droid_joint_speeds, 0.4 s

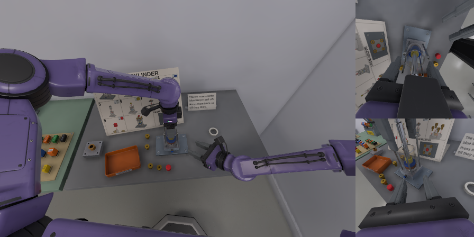R joints 103 45 37 129 -47 34 114, 431 -35 98, 51 73 -45, 83 -56 1, 44. L joints 119 21 52 98 -43 -74 3, 489 77 153, -1 0 -100, -98 -19 1, 70. Torso joints 821. Base. Head 6 51. Camera 126 8 681, 62 6 -78, 10 -99 0

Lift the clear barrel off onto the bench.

[-0.01, -0.01, 0.00, -0.01, 0.00, 0.01, 0.00, 0.53, -0.11, -0.01, 0.00, -0.01, -0.12, 0.06, 0.02, 0.26, 0.002, 0.000, 0.000, 0.000, 0.00, 0.00]
